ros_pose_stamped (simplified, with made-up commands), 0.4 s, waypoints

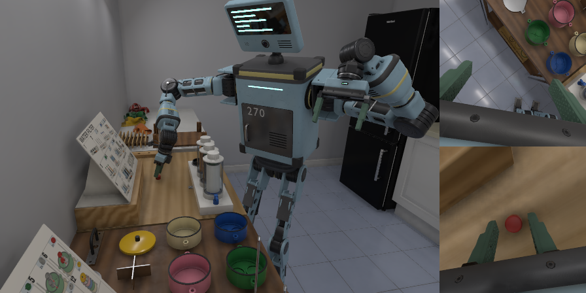R 368 -451 34, 16 -27 -95, -86 -50 0, 43. L 396 392 455, 44 -1 -90, 0 -100 1, 110. Base. Camera 1220 612 654, -74 -58 -33, -62 79 1
right_pose: {position: {x: 0.3678, y: -0.4512, z: 0.0336}, orientation: {x: 0.856, y: -0.491, z: 0.139, w: 0.079}}
right_gripper: {position: 0.0426}
left_pose: {position: {x: 0.3957, y: 0.3916, z: 0.4548}, orientation: {x: 0.974, y: -0.001, z: 0.227, w: 0.005}}
left_gripper: {position: 0.1100}
base: {forward: 0.0000, left: 0.0000, turn_left: 0.000}

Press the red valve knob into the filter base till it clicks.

right_pose: {position: {x: 0.3681, y: -0.4514, z: 0.0174}, orientation: {x: 0.854, y: -0.495, z: 0.139, w: 0.079}}
left_pose: {position: {x: 0.3955, y: 0.3918, z: 0.4557}, orientation: {x: 0.973, y: -0.001, z: 0.231, w: 0.004}}
base: {forward: -0.0001, left: 0.0001, turn_left: 0.000}
